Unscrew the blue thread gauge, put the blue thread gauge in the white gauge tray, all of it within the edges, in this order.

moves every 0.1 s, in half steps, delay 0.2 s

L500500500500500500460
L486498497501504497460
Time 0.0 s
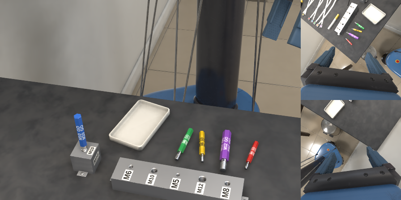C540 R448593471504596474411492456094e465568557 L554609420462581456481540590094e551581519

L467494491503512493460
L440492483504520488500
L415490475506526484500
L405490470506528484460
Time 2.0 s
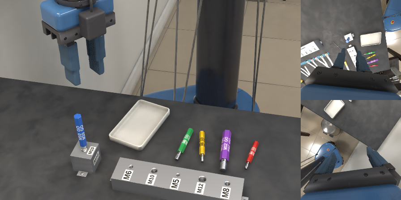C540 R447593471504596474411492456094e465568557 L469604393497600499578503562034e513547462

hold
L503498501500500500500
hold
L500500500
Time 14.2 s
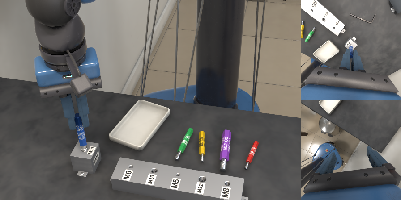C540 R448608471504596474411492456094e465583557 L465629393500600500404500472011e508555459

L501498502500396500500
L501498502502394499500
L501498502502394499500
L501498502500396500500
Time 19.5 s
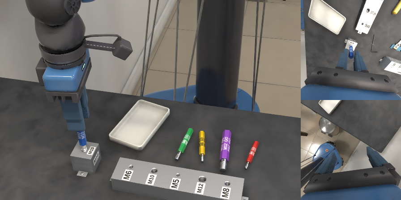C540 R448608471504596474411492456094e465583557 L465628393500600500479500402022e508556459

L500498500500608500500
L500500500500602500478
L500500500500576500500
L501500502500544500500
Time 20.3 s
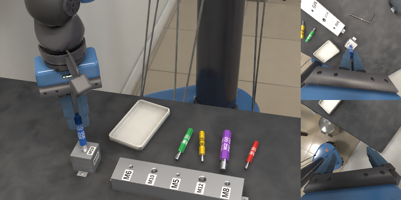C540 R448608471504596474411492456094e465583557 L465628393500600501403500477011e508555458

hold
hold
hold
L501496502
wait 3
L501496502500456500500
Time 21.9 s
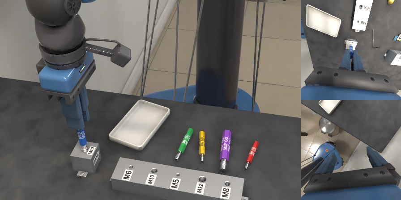C540 R448608471504596474411492456094e465583557 L465628393499600500490500400011e509556459

L501496502502396499500
L501496502500396500500
L501496502500394500500
L501496502502394499500
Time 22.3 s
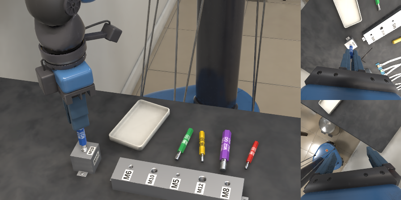C540 R448608471504596474411492456094e465583557 L465628393500600500565500424011e509556459

L501496502502394499500
L501496502500396500500
L499496503500396500500
L499496503500394500500
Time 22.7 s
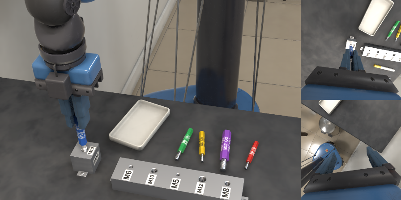C540 R448608471504596474411492456094e465583557 L465628392500600500600500495011e508556459

L501496502500394500500
L501496502500396500500
L501496502500396500500
L499496503500394500500
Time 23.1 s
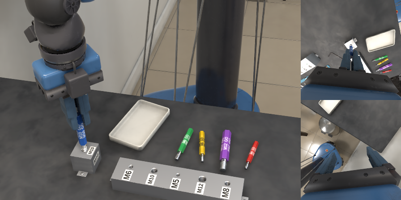C540 R448608471504596474411492456094e465583557 L465628393500600500573500568011e508556459

L499496503500394500500
L501496502500394500500
L501496502500396500500
L501496502500396500500
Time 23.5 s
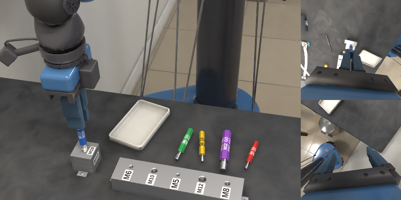C540 R448608471504596474411492456094e465583557 L465628393500600500501500600011e508556459

L499496503500402500500
L499496503500438500500
hold
hold
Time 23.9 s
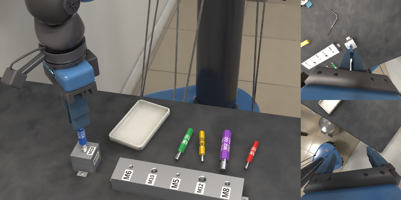C540 R448608471504596474411492456094e465583557 L465628393500600500434500575011e508556459

hold
L501496502500500500511
L501496502500504500500
L501496502500514500500
L501496502500528500500
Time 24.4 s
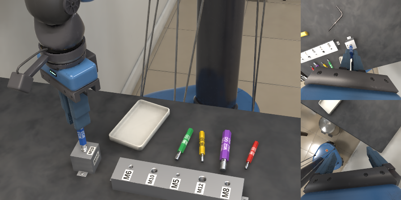C540 R448608471504596474411492456094e465583557 L465628393500600500432500573011e508556459

L501496502500560500500
L499496503500592500500
L499496503500606500500
L501500502500610500500
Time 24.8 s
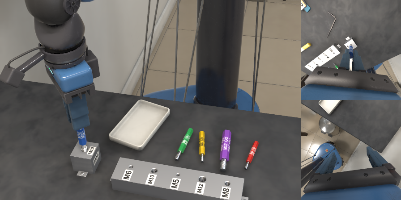C540 R448608471504596474411492456094e465583557 L465628393500600500470500595022e508556459

L500500500500610500500
L500500500500608500500
L500500500500608500500
L500500500500610500500
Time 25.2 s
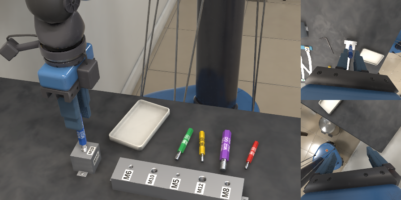C540 R448608471504596474411492456094e465583557 L465628393500600500551500586022e508556459

L500498500500610500500
L501498502500610500500
L501500502500608500500
L500500500500608500500
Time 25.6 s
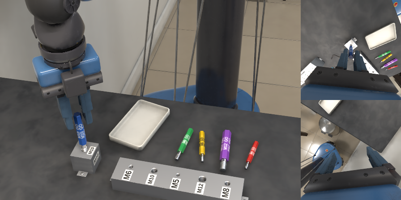C540 R448608471504596474411492456094e465583557 L465628393500600500598500520022e509556459

L500498500500610500500
L500498500500610500500
L501500502500608500500
L501500502499608498500
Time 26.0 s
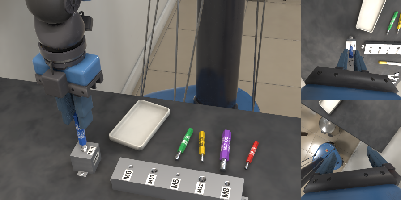C540 R448608471504596474411492456094e465583557 L465628393500600500580501441022e508556459

L501500502499608498500
L500498500500610500500
L500498500500610500500
L500500500500608500500
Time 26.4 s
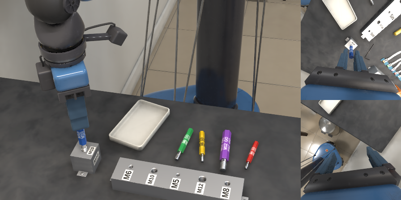C540 R448608471504596474411492456094e465583557 L465628393500600500521500402022e508556459

L500500500500608500500
L500498500500608500500
L500498500500610500500
L500500500500604500478
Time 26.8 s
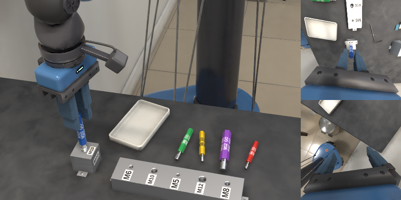C540 R448608471504596474411492456094e465583557 L465628393500600500434500425022e508556459

L500500500500576500500
L501500502500544500500
L501498502500518500500
hold
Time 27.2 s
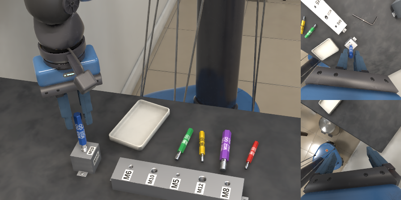C540 R448608471504596474411492456094e465583557 L465628393500600500404500472018e508555459

L500500500500500500500
hold
hold
hold
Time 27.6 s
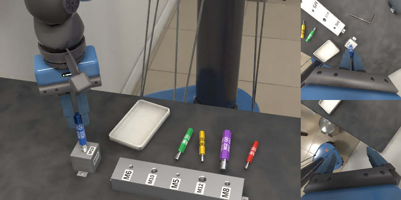C540 R448608471504596474411492456094e465583557 L465628393500600500403500476012e508555459

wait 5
L500500500500456500500
L500500500500412500500
L501500502500396500500
L501500502500394500500
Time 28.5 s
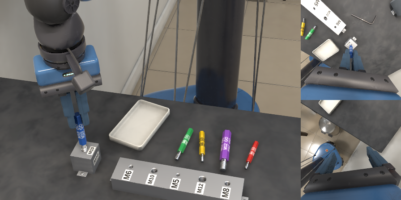C540 R448608471504596474411492456094e465583557 L465628393500600500411500454012e508555459

L501500502500394500500
L501500502500396500500
L501500502500396500500
L501500502500394500500
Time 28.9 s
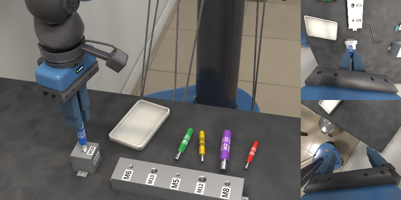C540 R448608471504596474411492456094e465583557 L465628393500600500462500408012e508556459

L501500502500394500500
L501500502500396500500
L501500502502396499500
L501500502502394499500
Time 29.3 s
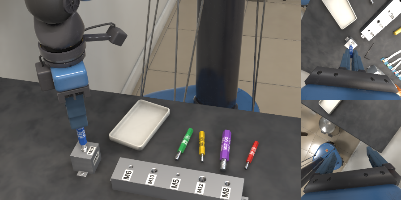C540 R448608471504596474411492456094e465583557 L465628393500600500540500408012e508556459

L501500502500394500500
L501500502500396500500
L501500502500396500500
L501500502500394500500
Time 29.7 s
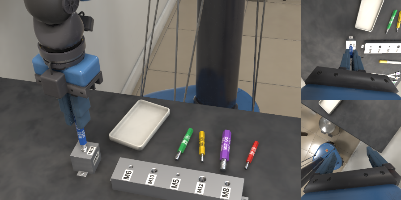C540 R448608471504596474411492456094e465583557 L465628393500600500594500465011e508555459

L501500502500394500500
L501500502500394500500
L499500503500394500500
L499500503500396500500
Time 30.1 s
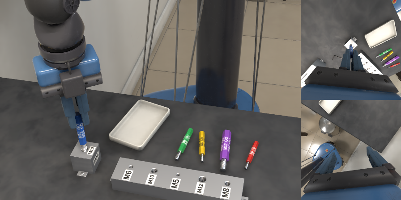C540 R448608471504596474411492456094e465583557 L465627393500600500585500552011e508555459

L501500502500396500500
L501500502500394500500
L501500502500394500500
L499500503500396500500
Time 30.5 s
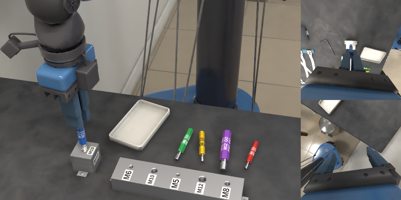C540 R448608471504596474411492456094e465583557 L465627393500600500521500598011e508556459

L499500503500396500500
L501500502500402500500
L501500502500440500500
L501500502500480500500
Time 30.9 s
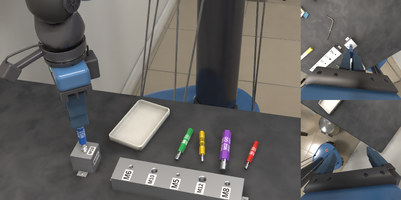C540 R448608471504596474411492456094e465583557 L465627393500600500445500584011e509556459

hold
L501500502500500500500
hold
L501500502500500500511
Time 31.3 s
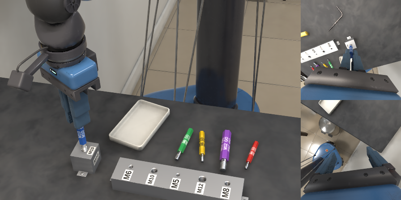C540 R448608471504596474411492456094e465583557 L465627393500600500431500572011e509556459

L499500503500502500500
L501500502500504500500
L500500500500514500500
L499498498500530500500
L499498498500560500500
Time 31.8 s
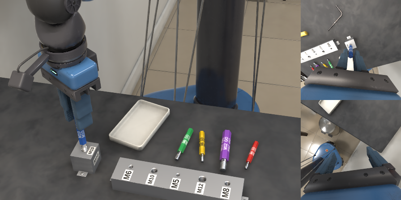C540 R448608471504596474411492456094e465583557 L465628393500600500432500574022e509556459

L500498500500588500500
L500498500500600500500
L500500500500604500500
L500500500500604500500
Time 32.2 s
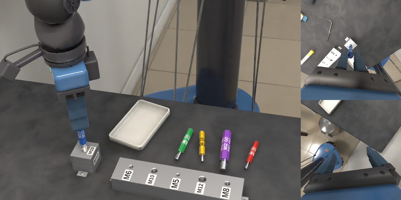C540 R448608471504596474411492456094e465583557 L465628393500600500488500599022e508556459

L501500502500604500500
L501498502500604500500
L500498500500604500500
L500500500500602500500
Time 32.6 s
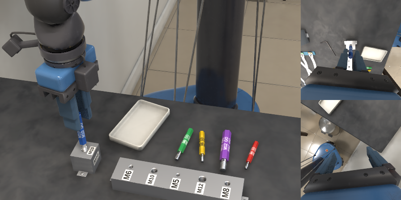C540 R448608471504596474411492456094e465583557 L465628393500600500554500584022e508555459

L500500500500602500500
L500500500500604500500
L500498500500604500500
L501498502500604500500
